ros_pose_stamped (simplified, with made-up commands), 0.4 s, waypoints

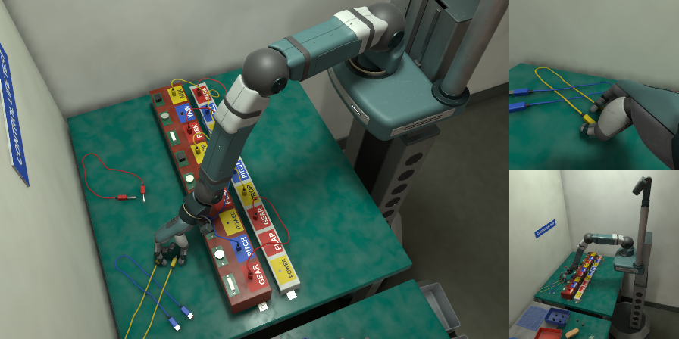R 698 176 18, 15 44 -88, 94 -34 0, 16, tips 15 25 124, 16 69 125, 6 43 74. Base. Camera 689 729 1226, -21 -51 -83, -92 38 0
pose: {position: {x: 0.6978, y: 0.1764, z: 0.0184}, orientation: {x: -0.793, y: -0.559, z: -0.197, w: 0.142}}
gripper: {position: 0.0160}
thumb: {thumb_x: 0.0154, thumb_y: 0.0251, thumb_z: 0.1244}
index: {index_x: 0.0155, index_y: 0.0689, index_z: 0.1253}
middle: {middle_x: 0.0061, middle_y: 0.0433, middle_z: 0.0742}
base: {forward: 0.0000, left: 0.0000, turn_left: 0.000}

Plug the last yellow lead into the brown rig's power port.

pose: {position: {x: 0.6979, y: 0.1768, z: 0.0133}, orientation: {x: -0.793, y: -0.558, z: -0.198, w: 0.140}}
gripper: {position: 0.0095}
thumb: {thumb_x: 0.0150, thumb_y: 0.0304, thumb_z: 0.1243}
index: {index_x: 0.0146, index_y: 0.0649, index_z: 0.1253}
middle: {middle_x: 0.0060, middle_y: 0.0432, middle_z: 0.0741}
base: {forward: -0.0001, left: 0.0000, turn_left: 0.000}
